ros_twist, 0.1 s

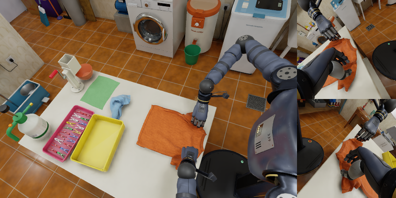R 336 -127 937, 0 0 -100, -7 100 0, 32, tips 15 23 124, 21 70 125, 4 70 125, -13 70 121, -28 73 109. L 334 96 937, 0 0 -100, -4 100 0, 21, tips 15 -29 124, 21 -65 125, 4 -65 125, -13 -66 122, -28 -67 109. Base. Camera 357 332 1879, 29 -45 -84, -92 -36 -12

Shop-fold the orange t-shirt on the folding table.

right_twist: {linear: {x: 0.036, y: -0.032, z: -0.001}, angular: {x: 0.01, y: 0.00, z: -0.58}}
right_gripper: {position: 0.032}
right_thumb: {thumb_x: 0.000, thumb_y: 0.000, thumb_z: 0.000}
right_index: {index_x: 0.000, index_y: 0.000, index_z: 0.000}
right_middle: {middle_x: 0.000, middle_y: 0.000, middle_z: 0.000}
right_ring: {ring_x: 0.000, ring_y: 0.000, ring_z: 0.000}
right_little: {little_x: 0.000, little_y: 0.000, little_z: 0.000}
left_twist: {linear: {x: 0.029, y: 0.022, z: -0.003}, angular: {x: 0.00, y: 0.00, z: 0.63}}
left_gripper: {position: 0.021}
left_thumb: {thumb_x: 0.000, thumb_y: 0.000, thumb_z: 0.000}
left_index: {index_x: 0.000, index_y: 0.000, index_z: 0.000}
left_middle: {middle_x: 0.000, middle_y: 0.000, middle_z: 0.000}
left_ring: {ring_x: 0.000, ring_y: 0.000, ring_z: 0.000}
left_little: {little_x: 0.000, little_y: 0.000, little_z: 0.000}
cmd_vel: {linear: {x: 0.000, y: 0.000}, angular: {z: 0.00}}
